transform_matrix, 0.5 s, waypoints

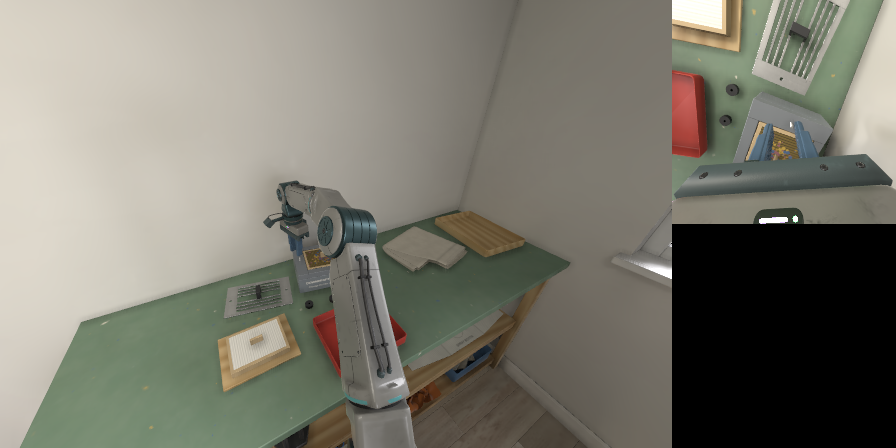R 690 -93 1020, 0 0 -100, 96 27 0, 30. Base. Camera 4 108 1532, 76 -41 -50, -47 -88 0
matrix: -0.268 0.963 -0.003 0.690 0.963 0.268 0.005 -0.093 0.005 -0.001 -1.000 1.020; gripper: 0.030
base: 0.000 0.000 0.000

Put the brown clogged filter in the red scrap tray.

matrix: 0.204 0.979 -0.005 0.688 0.979 -0.204 0.004 -0.206 0.003 -0.006 -1.000 1.008
